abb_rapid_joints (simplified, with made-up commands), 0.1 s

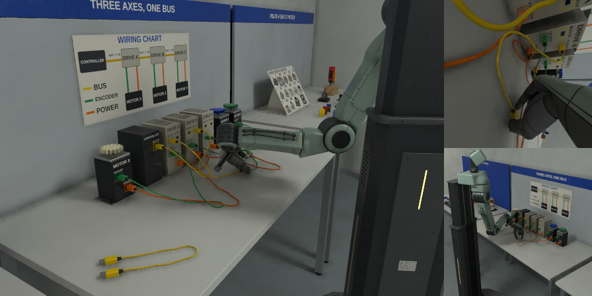R joints -96 19 77 -55 -105 35, 204 465 18, 39 -56 -73, 82 57 0, 14, tips 20 33 148, 20 80 150, 8 52 90, -14 48 79. Torso joints 674. Base. Camera -1031 438 521, 94 8 -32, 9 -100 0
MoveAbsJ [-96.5,19.5,77.0,-54.7,-105.0,35.4], v10, fine, tool0;
g_MoveTo 14.2;
Set_thumb [19.5,32.6,148.4];
Set_index [20.4,79.8,150.0];
Set_middle [8.4,52.0,89.7];
Set_ring [-13.7,48.2,79.5];
Set_torso [674.1];
Set_base [0.0,0.0,0.0];

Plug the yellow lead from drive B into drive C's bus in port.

g_MoveTo 8.9;
Set_thumb [19.5,36.6,148.4];
Set_index [20.4,75.8,150.0];
Set_middle [8.3,52.0,89.8];
Set_ring [-13.7,48.5,79.3];
Set_base [-0.1,0.0,0.0];
